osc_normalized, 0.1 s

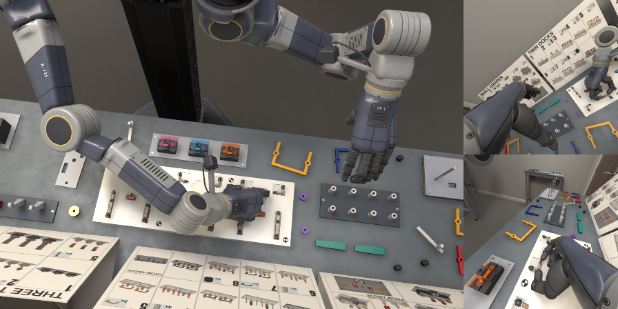R 339 298 19, -50 0 -87, 0 100 0, 11, tips 18 28 107, 18 64 108, 6 43 70, -10 40 62, -21 40 56. L 309 480 281, 0 0 -100, -100 0 0, 96, tips 15 12 123, 21 -106 124, 4 -106 125, -13 -107 122, -28 -104 102. Base. Camera 628 273 1006, -36 -2 -93, -12 99 2

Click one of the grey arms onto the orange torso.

[0.000, 0.000, 0.000, 0.000, 0.000, 0.000, 1.00, 0.000, 0.000, 0.000, 0.000, 0.000, 0.000, 0.000, 0.000, -0.010, 0.000, 0.000, -0.009, -0.003, -0.005, -0.006, 0.000, 0.000, 0.000, 0.000, 0.000, 0.000, -1.00, 0.000, 0.000, 0.000, 0.000, 0.000, 0.000, 0.000, 0.000, 0.000, 0.000, 0.000, 0.000, 0.000, 0.000, 0.000, 0.000, 0.000, 0.000]
